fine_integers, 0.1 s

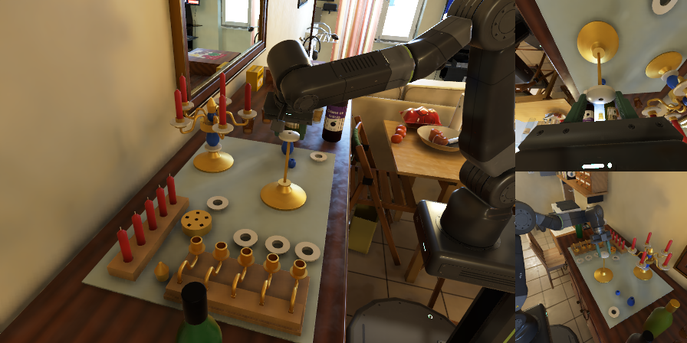R 591 84 206, 0 -50 -86, 100 0 0, 53. Base. Camera 503 825 563, 18 -82 -54, -97 -25 4
59142,8442,20626,19292,19235,-5221,5293,0,0,0

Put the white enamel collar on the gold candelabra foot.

59097,8445,20350,19288,19238,-5227,5000,0,0,0
